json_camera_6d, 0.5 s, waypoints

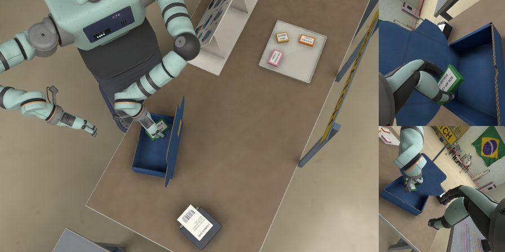R -351 10 1392, 19 34 92, 91 29 -30, 50, tips 13 8 104, 17 70 105, 4 71 105. L -125 14 1577, 26 11 96, -62 -74 26, 46, tips 12 -11 105, 18 -69 106, 3 -69 105. Base. Camera 2422, -6 -30 -95
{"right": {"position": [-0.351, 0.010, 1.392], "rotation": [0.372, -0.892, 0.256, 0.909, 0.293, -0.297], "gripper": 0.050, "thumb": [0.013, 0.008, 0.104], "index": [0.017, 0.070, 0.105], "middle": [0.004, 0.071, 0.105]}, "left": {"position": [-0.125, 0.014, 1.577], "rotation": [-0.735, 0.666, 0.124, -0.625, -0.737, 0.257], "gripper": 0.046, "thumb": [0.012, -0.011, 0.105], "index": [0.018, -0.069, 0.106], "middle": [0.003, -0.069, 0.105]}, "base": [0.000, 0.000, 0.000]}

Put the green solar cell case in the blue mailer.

{"right": {"position": [-0.351, 0.010, 1.392], "rotation": [0.370, -0.892, 0.258, 0.909, 0.292, -0.296], "gripper": 0.050, "thumb": [0.013, 0.008, 0.104], "index": [0.017, 0.070, 0.105], "middle": [0.004, 0.070, 0.105]}, "left": {"position": [-0.135, 0.113, 1.614], "rotation": [-0.741, 0.660, 0.120, -0.616, -0.741, 0.267], "gripper": 0.031, "thumb": [0.012, -0.021, 0.104], "index": [0.018, -0.062, 0.105], "middle": [0.003, -0.065, 0.105]}, "base": [0.000, 0.000, -0.001]}
